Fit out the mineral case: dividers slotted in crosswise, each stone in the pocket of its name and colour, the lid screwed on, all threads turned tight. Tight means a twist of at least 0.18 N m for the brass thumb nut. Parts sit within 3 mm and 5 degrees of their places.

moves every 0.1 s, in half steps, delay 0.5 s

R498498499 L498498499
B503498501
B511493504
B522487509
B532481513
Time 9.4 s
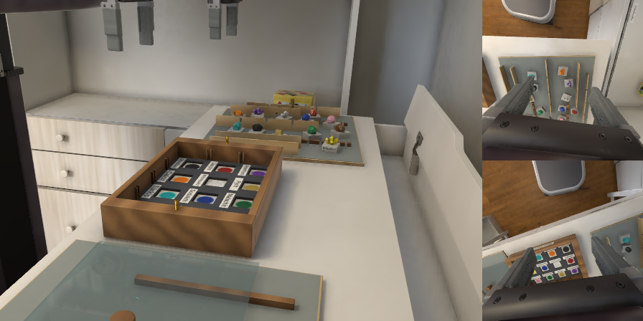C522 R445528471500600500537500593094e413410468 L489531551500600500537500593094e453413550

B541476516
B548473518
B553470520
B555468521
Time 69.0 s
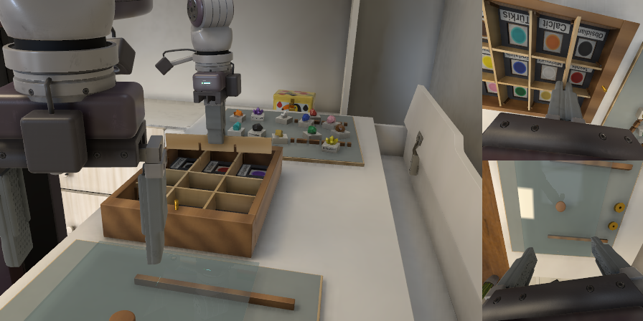C522 R467549325500600500600500505094e451431354 L489567446505600498522501597003e471444464

L499512504
L497510503
hold
L496502501502500501500
L497504501501500503500
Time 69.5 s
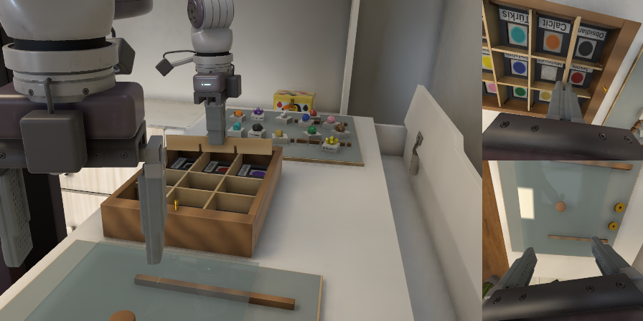C522 R467549325500600500600500505094e451431354 L489568445505600498522501597003e472445464

L499504502501500504500
L499504504500500506500
L499504502501500504500
L499504502
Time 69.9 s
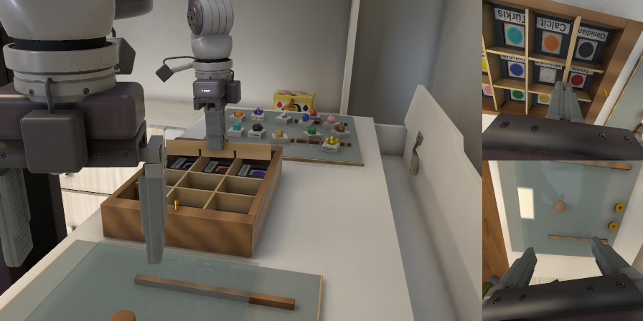C522 R467549325500600500600500505094e451431354 L489570446505600499522500598003e472447463

L501504503
L501504503501500504500
hold
hold
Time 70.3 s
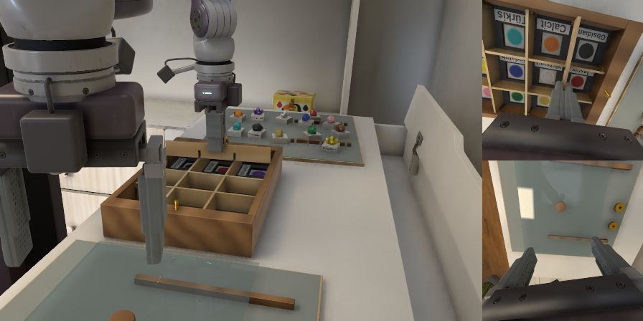C522 R467549325500600500600500505094e451431354 L489571446502600499522501597003e474448462

hold
hold
hold
hold
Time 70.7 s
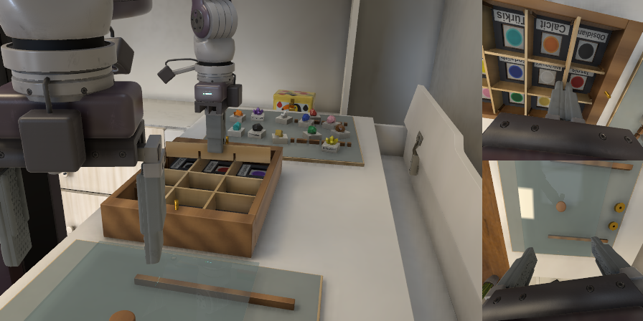C522 R467549325500600500600500505094e451431354 L489572446501600499522500597003e474448462

L499502502
hold
L499504504
L499508504501500503500
L499512502
L499516502
L501500503500500500500
L502496501
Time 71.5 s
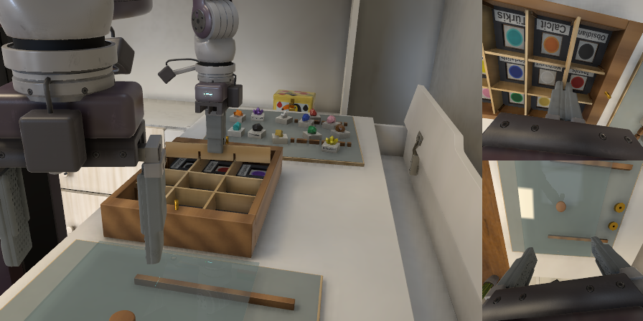C522 R467549325500600500600500505094e451431354 L489572446501600499522500597003e474448462

hold
hold
hold
hold
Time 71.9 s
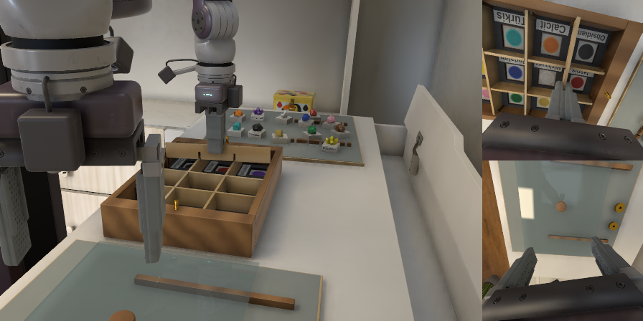C522 R467549326500600500600500505094e451431354 L488573446501600500523500597003e474449462

hold
L499500504
hold
hold
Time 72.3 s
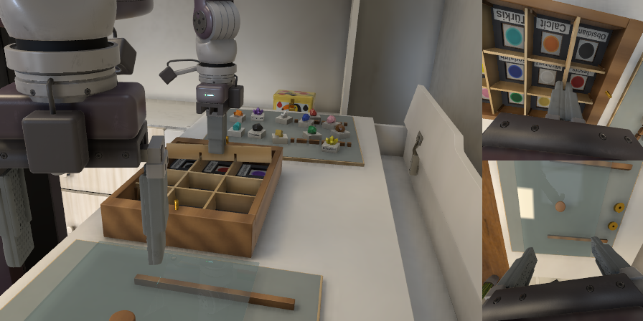C522 R468549325500600500600500505094e451431354 L489572446501600500522500597003e474448462

L497498503499500502500
hold
hold
hold
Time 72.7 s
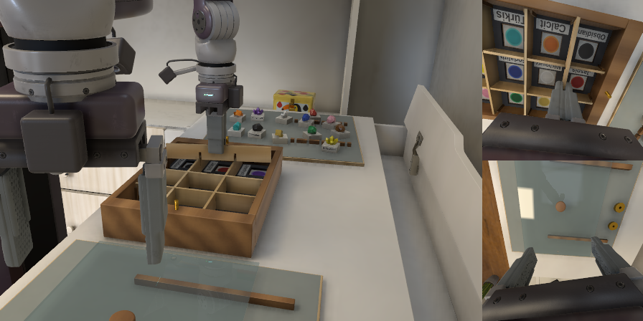C522 R468549325500600500600500505094e451431354 L489572446501600500523500597003e474448462

hold
L497500503501500503500
L497502503501500504500
L499504502501500504500
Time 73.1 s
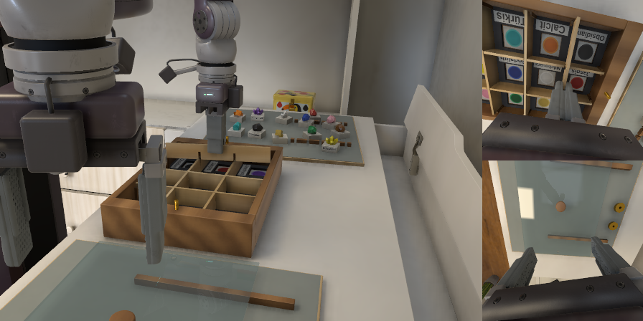C522 R467549325500600500600500505094e451431354 L489572446500600500522500597003e475448462

L499506502
L499508502
L499508502
L499508502
L499508502
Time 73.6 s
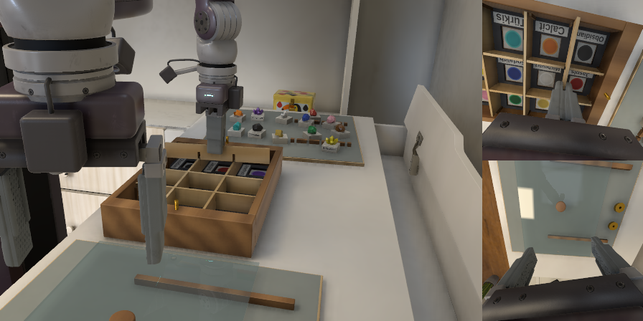C522 R467549325500600500600500505094e451431354 L488573446498600500523500597003e475449462

L499508502
L499506502
L497506501
L497508501
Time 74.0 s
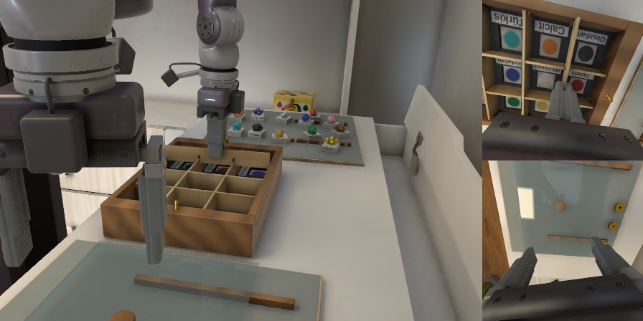C522 R467549325500600500600500505094e451431354 L488575446497600501522500597003e476451461

L499508502
L499508502
L499508502
L497508503
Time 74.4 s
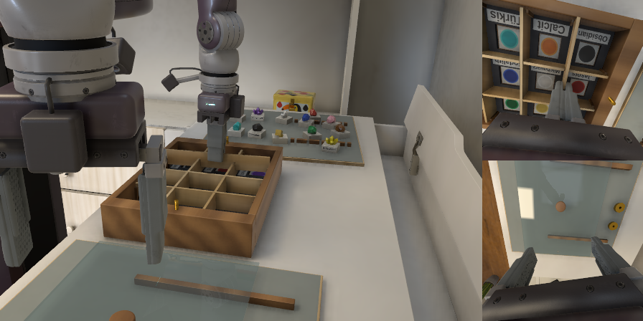C522 R467549325500600500600500505094e451431354 L488576446497600500523500597003e476453461

hold
L499502502
hold
hold
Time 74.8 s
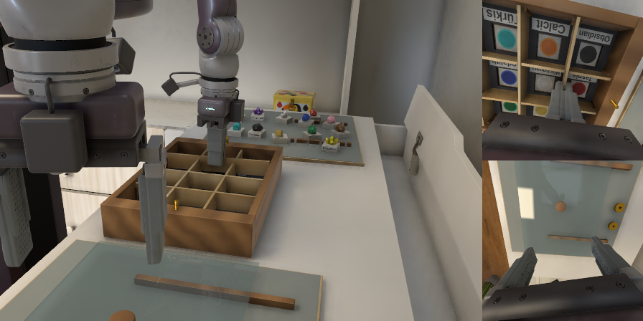C522 R467549325500600500600500505094e451431354 L488579446497600501523500597003e477455460

L499498502500500500500
hold
hold
hold
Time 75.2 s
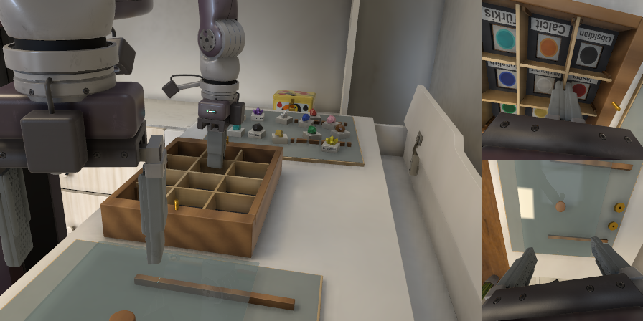C522 R467549325500600500600500505094e451431354 L488579446496600501522500597003e477455460

L497498501500500500510
hold
hold
hold
L499494504498500499500
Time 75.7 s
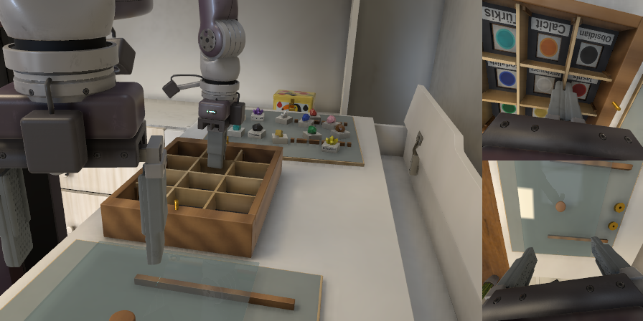C522 R467549325500600500600500505094e451431354 L488579446496600501522500597003e477455460

L499474504499500497500
L499454504
L497444501
L504444508499498497500
